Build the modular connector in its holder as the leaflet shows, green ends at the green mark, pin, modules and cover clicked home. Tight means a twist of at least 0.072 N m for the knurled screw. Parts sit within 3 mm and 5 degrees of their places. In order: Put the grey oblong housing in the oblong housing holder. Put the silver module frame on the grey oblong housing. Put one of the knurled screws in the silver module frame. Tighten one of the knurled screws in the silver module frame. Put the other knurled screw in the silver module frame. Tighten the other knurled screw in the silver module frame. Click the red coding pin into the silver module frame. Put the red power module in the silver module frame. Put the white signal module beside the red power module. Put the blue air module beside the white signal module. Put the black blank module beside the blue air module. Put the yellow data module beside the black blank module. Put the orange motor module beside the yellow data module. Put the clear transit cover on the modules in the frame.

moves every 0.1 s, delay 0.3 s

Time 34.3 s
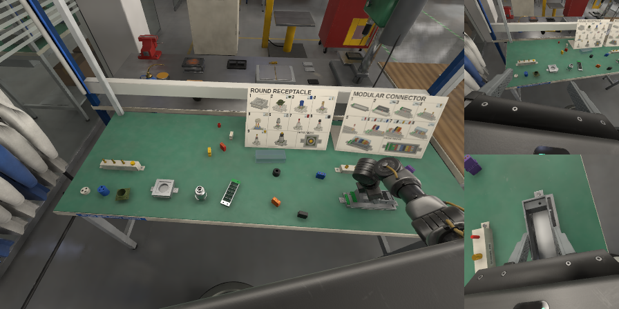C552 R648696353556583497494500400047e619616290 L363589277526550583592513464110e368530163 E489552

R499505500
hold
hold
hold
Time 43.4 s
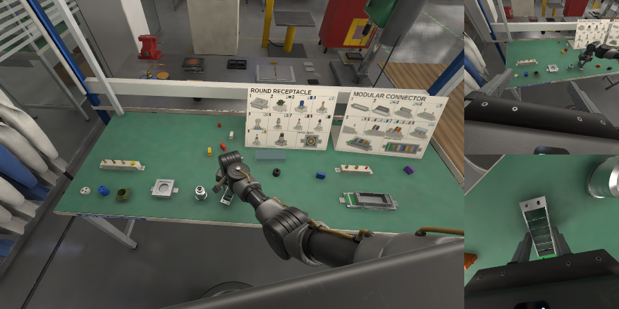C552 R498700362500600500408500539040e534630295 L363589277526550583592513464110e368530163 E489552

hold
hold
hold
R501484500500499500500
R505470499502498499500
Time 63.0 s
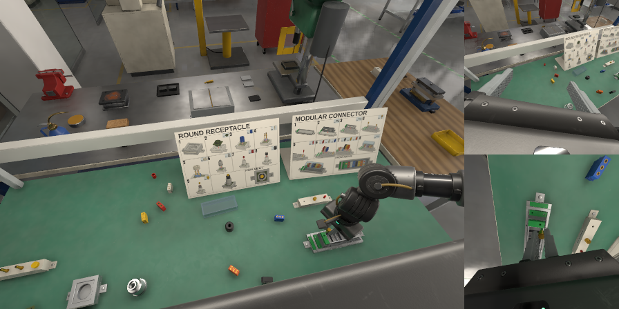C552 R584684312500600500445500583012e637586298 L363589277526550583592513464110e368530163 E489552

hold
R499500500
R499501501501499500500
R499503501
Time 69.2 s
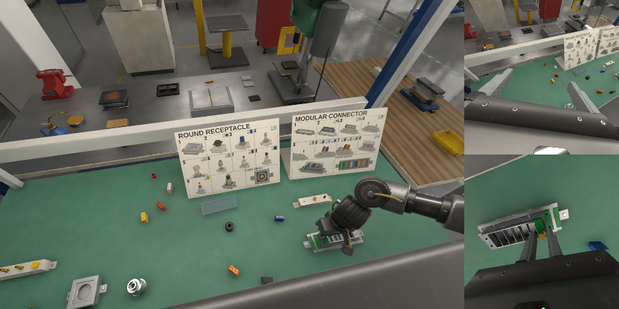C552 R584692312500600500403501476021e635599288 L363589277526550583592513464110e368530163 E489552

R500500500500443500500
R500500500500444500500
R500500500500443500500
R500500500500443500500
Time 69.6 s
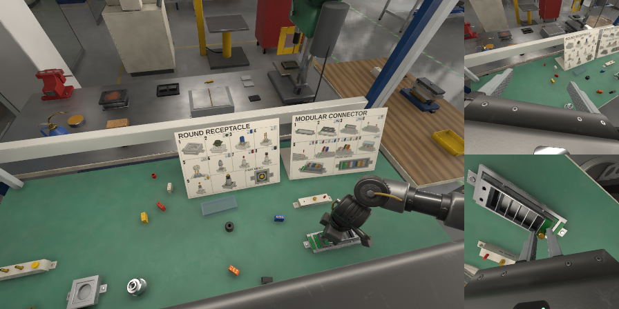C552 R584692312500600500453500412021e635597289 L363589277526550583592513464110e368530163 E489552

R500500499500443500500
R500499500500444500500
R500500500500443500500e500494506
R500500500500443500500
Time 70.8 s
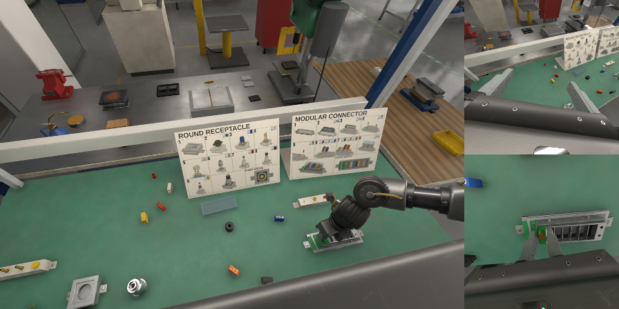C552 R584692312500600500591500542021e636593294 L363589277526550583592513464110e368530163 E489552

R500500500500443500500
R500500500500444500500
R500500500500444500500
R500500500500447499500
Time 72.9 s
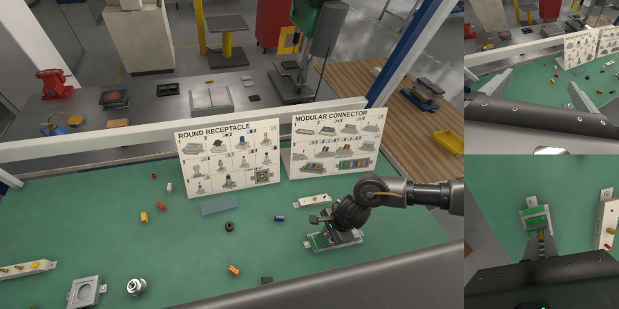C552 R584692312500600500490500600012e635591297 L363589277526550583592513464110e368530163 E489552

R500500500501557500500
R500500500501556500500
R500500500500557500500
R500500500500557500500
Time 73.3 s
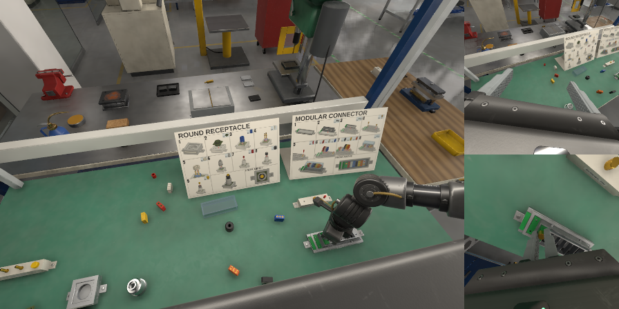C552 R584692312500600499568500574012e635592295 L363589277526550583592513464110e368530163 E489552

R500500500500557500500
R500500500500556500500
R500500500500556499500e499502499
R500500500500557499500
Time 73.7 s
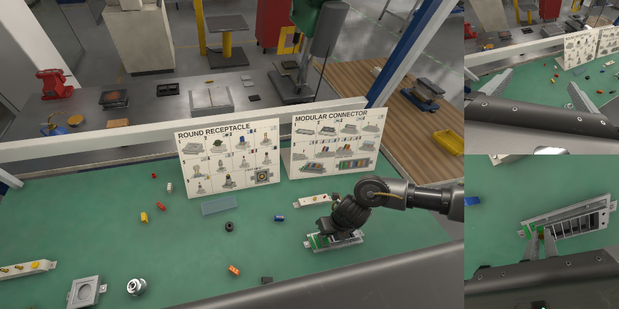C552 R584692312500600500599500489012e636594293 L363589277526550583592513464110e368530163 E489552

R500500500500557500500
R500500500500557500500
R500500500500556500500
R500500500500557500500
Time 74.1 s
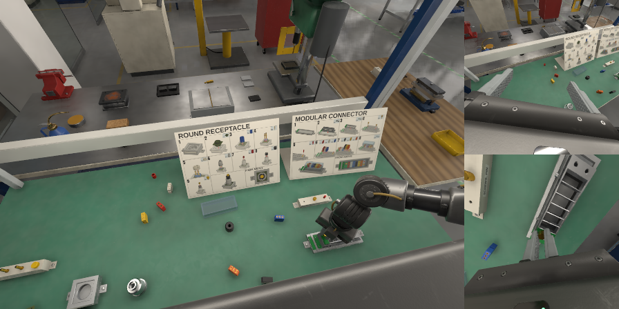C552 R584692312500600500567500426012e635595292 L363589277526550583592513464110e368530163 E489552

R500500500500557500500
R500500500500556500500
R500500500500557500500
R500500500500557500500
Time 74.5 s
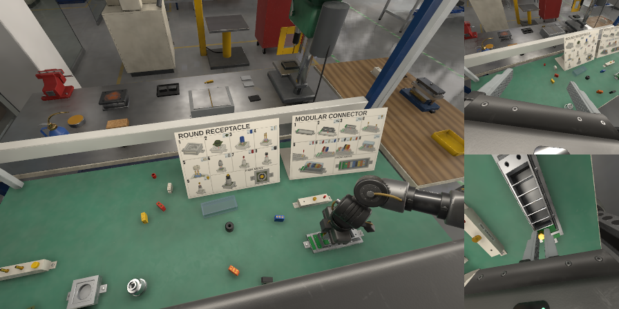C552 R584692312500600500490500400012e635597290 L363589277526550583592513464110e368530163 E489552

R500500500500557500500e500502498
R500500500500557500500
R500500500500556499500
R500500500500557499500
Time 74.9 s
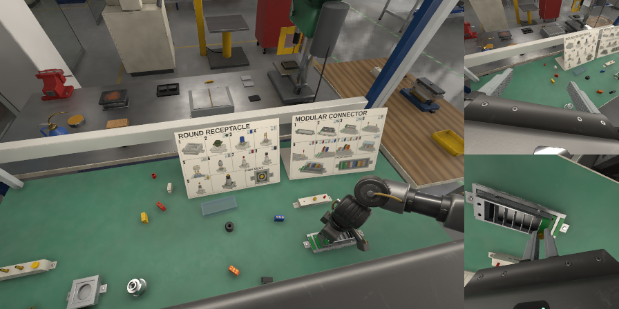C552 R584692312500600500414500449012e635599288 L363589277526550583592513464110e368530163 E489552

R500500500500554500510
R500500500501534500509
hold
hold
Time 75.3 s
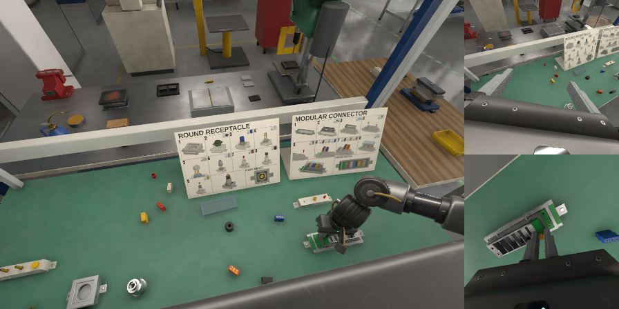C552 R584692312501600499402501519012e635600287 L363589277526550583592513464110e368530163 E489552

hold
hold
R500500499500496500500
R500500499500477500500
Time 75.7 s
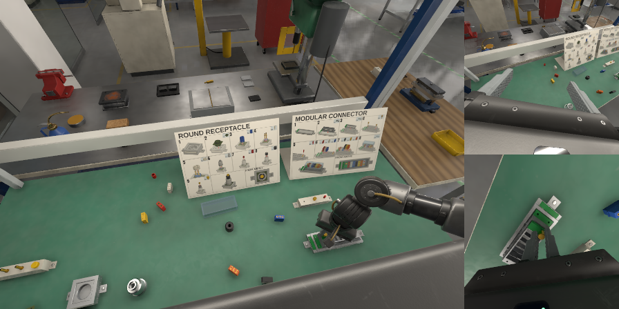C552 R584692312500600500412500547020e635601286 L363589277526550583592513464110e368530163 E489552

R500500500499457500500
R500500500499446500500
R500499501500444500500
R500500500500443500500
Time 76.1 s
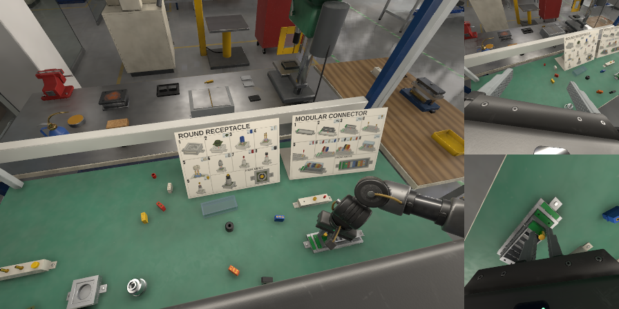C552 R584692312500600500406500535021e635601286 L363589277526550583592513464110e368530163 E489552

R500500500500444500500
R500500500500444500500e501494506
R500500500499444500500
R500500500499444500500
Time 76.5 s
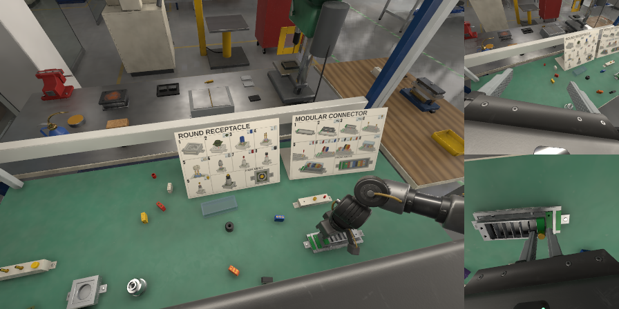C552 R584692312501600500410500456021e635599288 L363589277526550583592513464110e368530163 E489552

R500500500500443500500
R501499500500443501500
R501499500500444500500
R500500500500443500500
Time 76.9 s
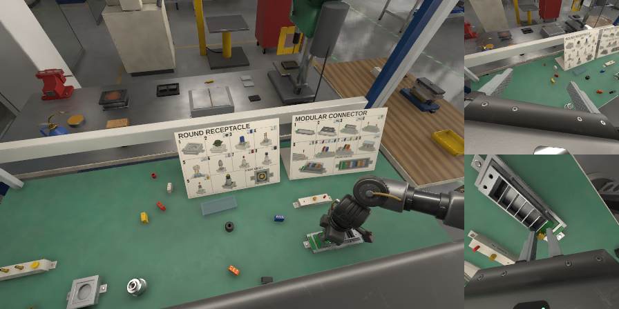C552 R584692312501600499481500402021e635597290 L363589277526550583592513464110e368530163 E489552

R499500500500443500500
R500500500500443500500
R500500500500444500500
R500500500499444500500
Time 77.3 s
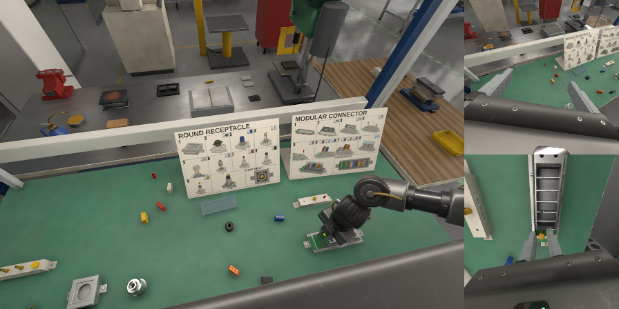C552 R584692312501600500560500420021e635595292 L363589277526550583592513464110e368530163 E489552

R500500500499443500500
R500500500500444501500
R500500499500444501500e501494505
R500500500500444500500
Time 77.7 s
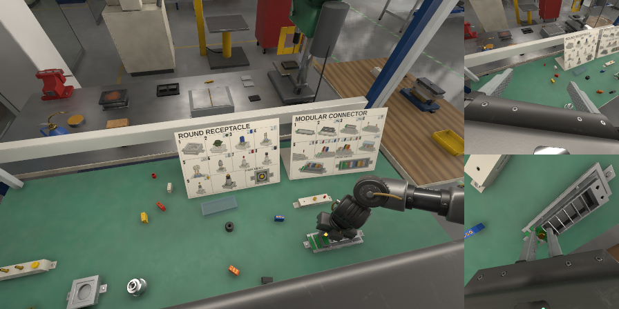C552 R584692312501600500598499479021e635594293 L363589277526550583592513464110e368530163 E489552

R500499501500443500500
R500500500500443500500
R500500500500444500500
R500500500500444500500
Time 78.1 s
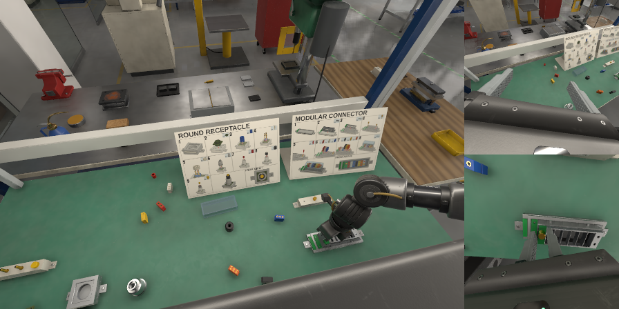C552 R584692312500600500582500558021e635592295 L363589277526550583592513464110e368530163 E489552

R500500500500444500500
R500500500499443500500
R500500500499447500500
R500500500500466500500
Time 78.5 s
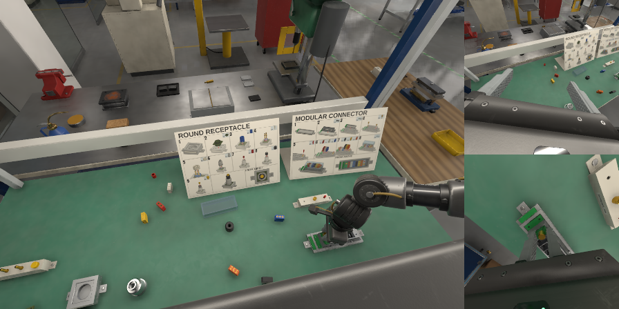C552 R584692312501600500513500599021e635591296 L363589277526550583592513464110e368530163 E489552

hold
hold
hold
R500499500500500501500
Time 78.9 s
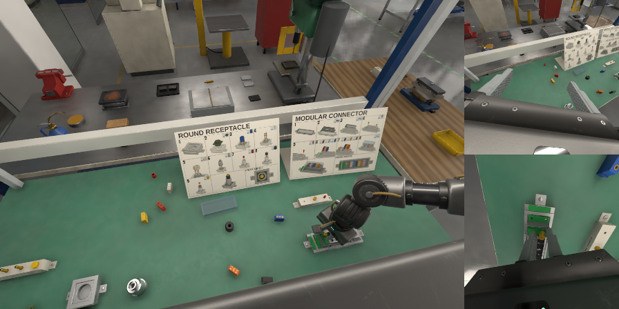C552 R584692312501600500446500584021e635590298 L363589277526550583592513464110e368530163 E489552

R500499500500500501488
hold
hold
hold
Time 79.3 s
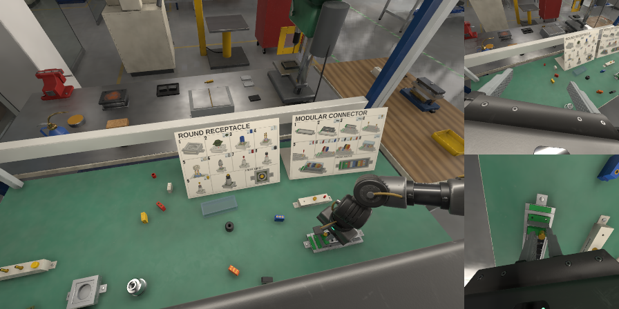C552 R584692312500600500444500583021e635590297 L363589277526550583592513464110e368530163 E489552

R500500500500504500500
R500500500499523500496
R500500500499544500500
R500500500500554500500
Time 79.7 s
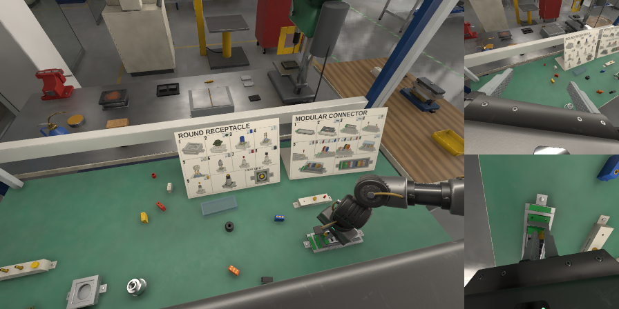C552 R584692312500600500445500583012e636590297 L363589277526550583592513464110e368530163 E489552

R500500500500556500500
R500500500500557500500e500501498
R500500499500557500500
R500500499500557500500
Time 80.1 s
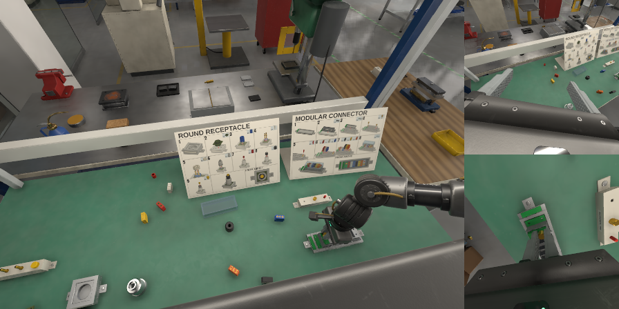C552 R584692312500600500505500600012e636591296 L363589277526550583592513464110e368530163 E489552

R500500500499556500500
R500500500499556500500
R500500500500557500500
R500500499500557500500
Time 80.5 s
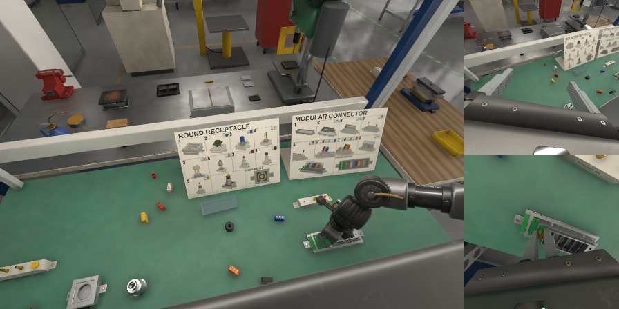C552 R584692312500600500577500564012e636592295 L363589277526550583592513464110e368530163 E489552

R500500500500557500500
R500500500499557500500
R500500500499557500500
R500500500500557500500e500501499
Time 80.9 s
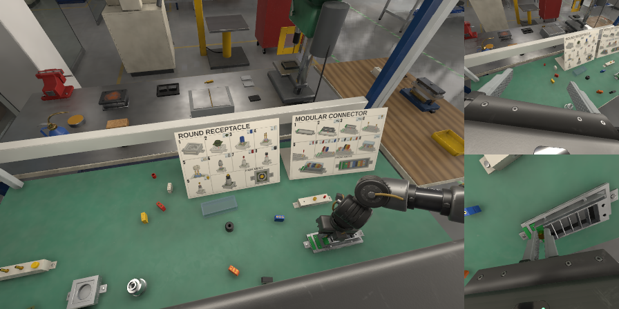C552 R584692312499600500599501486012e636593293 L363589277526550583592513464110e368530163 E489552

R500500500500556500500
R500499500500557500500
R500499500499557500500
R500500500499557500500
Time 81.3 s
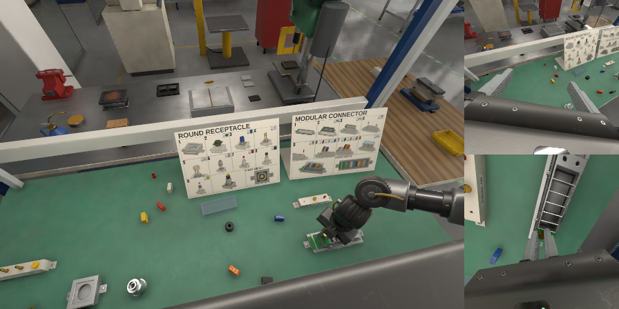C552 R584692312499600500548500412012e636595291 L363589277526550583592513464110e368530163 E489552

R500500500499557500500
R500499500500557500500
R500499500500557500500
R500500500499557500500
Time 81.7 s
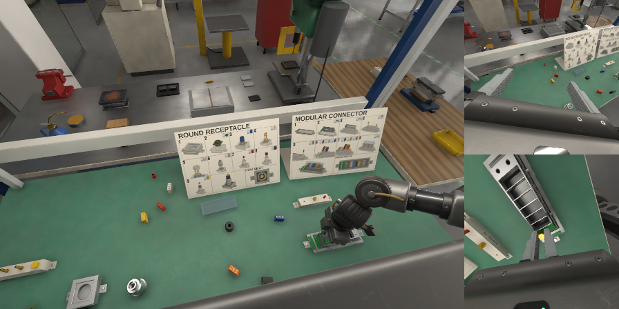C552 R584692312499600500476500403012e636596290 L363589277526550583592513464110e368530163 E489552

R500500500499557500500
R500499500500556500500
R500499500500557500500
R500499500499557500500
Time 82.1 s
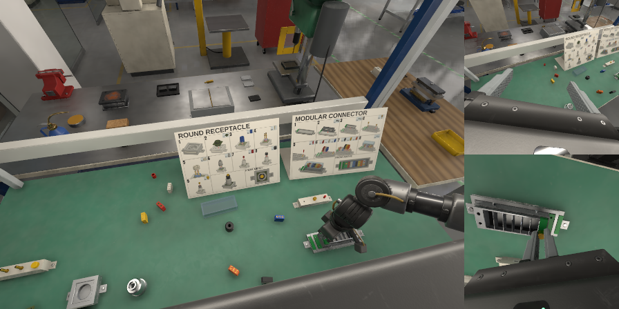C552 R584692312499600500412499452012e636598288 L363589277526550583592513464110e368530163 E489552

R500500500499553500510e499502499
R500500500500534500509
R500499500500512500500
hold
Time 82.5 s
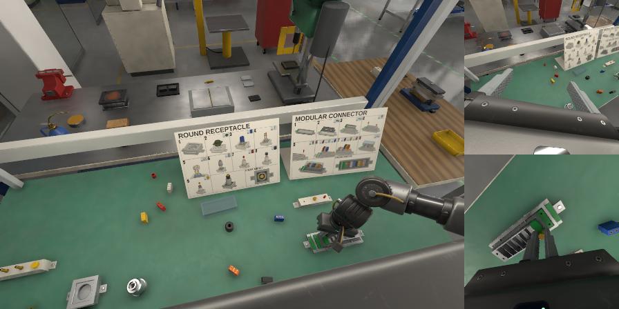C552 R584692312499600500405500532012e635600286 L363589277526550583592513464110e368530163 E489552

R500500500500496500500
R500500500500477500500
R500500500500456500500
R500500500500446500500
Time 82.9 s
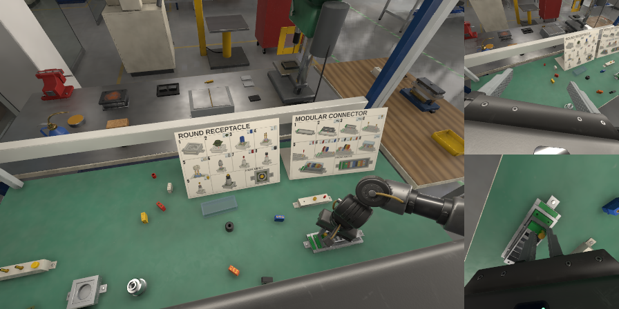C552 R584692312499600500413500550022e635600286 L363589277526550583592513464110e368530163 E489552

R500500499500443500500
R500500500501443500500
R500500500501443500500
R501500500500443500500
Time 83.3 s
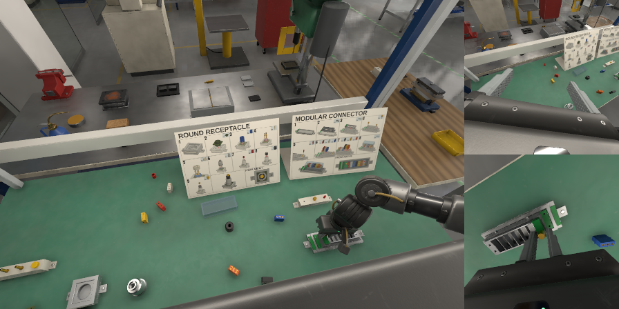C552 R584692312500600499401500490021e635599287 L363589277526550583592513464110e368530163 E489552

R500500500500443500500
R500500501500443500500
R500500500500443500500
R500500500500442500500e501494506
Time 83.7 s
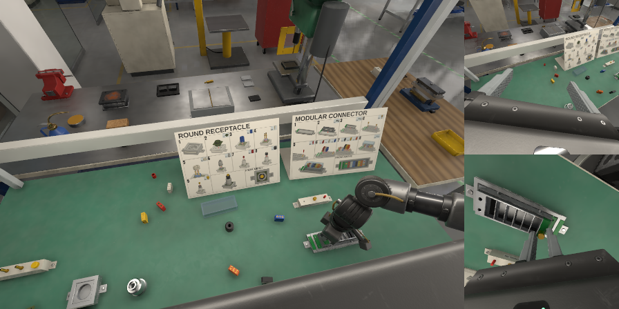C552 R584692312500600500449500414021e636597289 L363589277526550583592513464110e368530163 E489552

R500500499500443500500
R500500500500444500500
R500500500500444500500
R500500500500443501500
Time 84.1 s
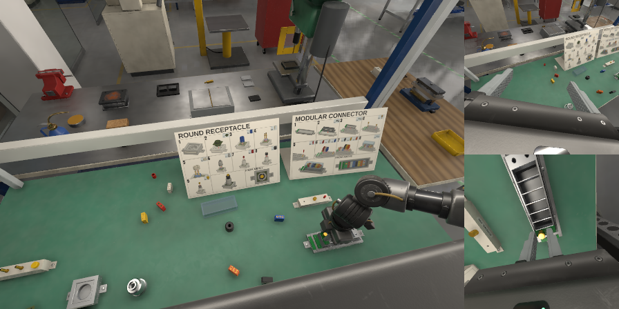C552 R584692312500600500521500402021e636596291 L363589277526550583592513464110e368530163 E489552

R500500500500443501500
R500500500501443500500
R500499500501443500500
R500499500500443500500
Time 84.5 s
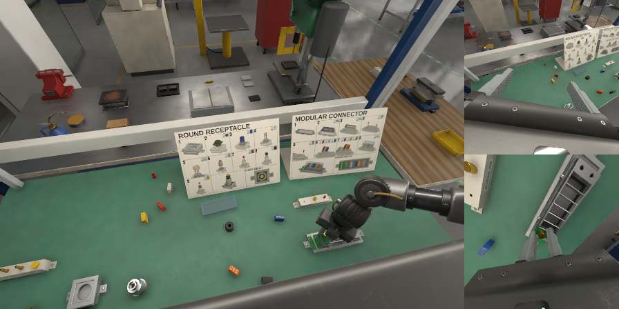C552 R584692312499600499586500449021e636594292 L363589277526550583592513464110e368530163 E489552

R500500500500443500500
R500500500500443500500
R500500500500444500500
R500500500500443500500
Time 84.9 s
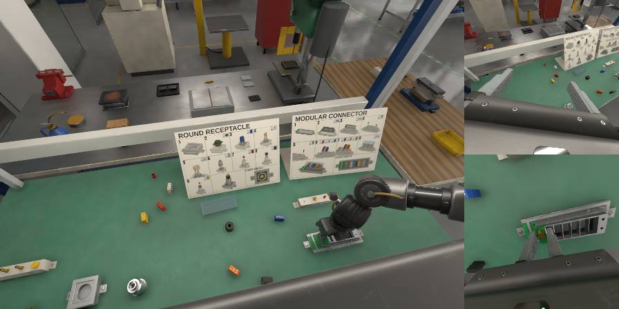C552 R584692312500600500595500530021e636593294 L363589277526550583592513464110e368530163 E489552

R500500500500443501500e500494505
R501500499500443501500
R500500500500444500500
R500500500500443500500
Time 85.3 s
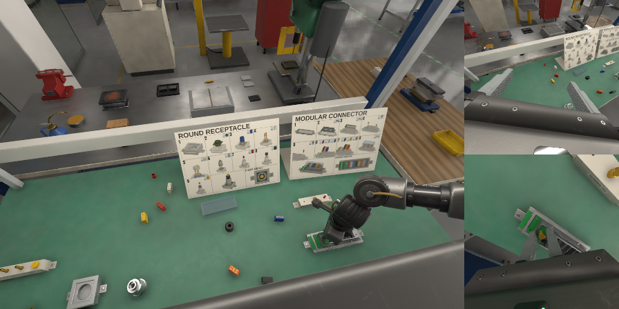C552 R584692312500600500533501594021e636591296 L363589277526550583592513464110e368530163 E489552

R499500501500447501500
R500500500500466500500
hold
R500500500500498500500
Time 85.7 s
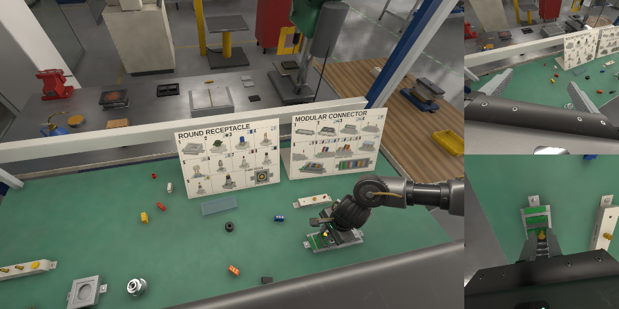C552 R584692312500600500462500593021e635590297 L363589277526550583592513464110e368530163 E489552

hold
hold
R500499500500500500488
hold
R500500500
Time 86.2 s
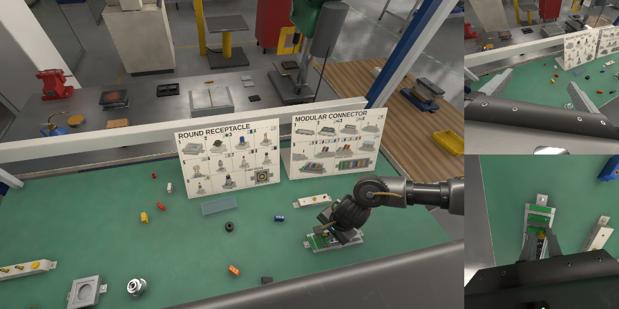C552 R584692312500600500444500583021e635590298 L363589277526550583592513464110e368530163 E489552

hold
R500500500500504500500
R500500500500524500496
R500500500500545500500
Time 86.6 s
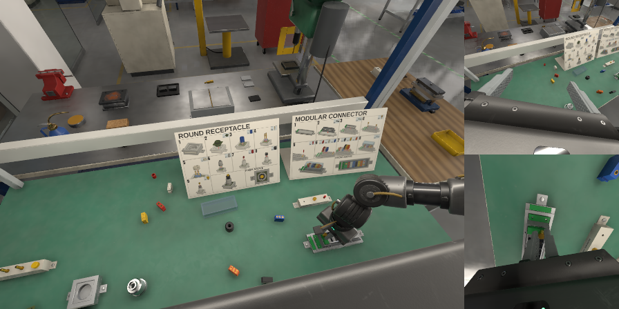C552 R584692312500600499444500583012e635590298 L363589277526550583592513464110e368530163 E489552

R500500500500554500500
R500500500500556500500
R500500500500557500500
R500500499500556500500
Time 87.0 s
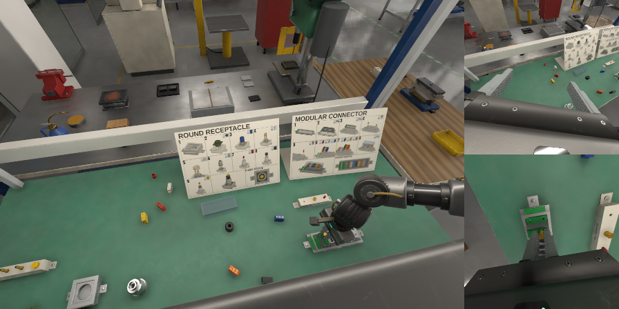C552 R584692312500600500484500599012e636591297 L363589277526550583592513464110e368530163 E489552

R500500499500557500500
R500500500499557500500e500502499
R500500500499557500500
R500500500500557500500
